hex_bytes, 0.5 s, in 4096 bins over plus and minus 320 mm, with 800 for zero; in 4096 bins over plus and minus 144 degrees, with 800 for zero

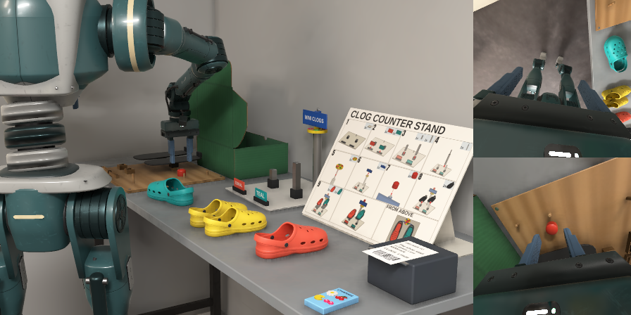R -178 428 2009, 0 100 1, -91 0 -42, 46. L -484 217 1709, 0 100 0, 100 0 -1, 110. Base. Camera 1294, 0 21 98, 100 1 0

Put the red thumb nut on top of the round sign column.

8047F98CB7F97FD80095A800800800800800800000800800800
